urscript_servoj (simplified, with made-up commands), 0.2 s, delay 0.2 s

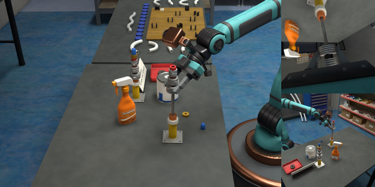R joints -22 -13 113 0 28 0, 648 242 240, 73 30 -62, -38 92 0, 48. Camera 939 1421 967, -12 -84 -53, -99 17 -4
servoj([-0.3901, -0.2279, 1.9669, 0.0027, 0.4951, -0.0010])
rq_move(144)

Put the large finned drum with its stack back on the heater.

servoj([-0.3913, -0.2179, 2.0431, 0.0012, 0.4092, 0.0010])
rq_move(167)
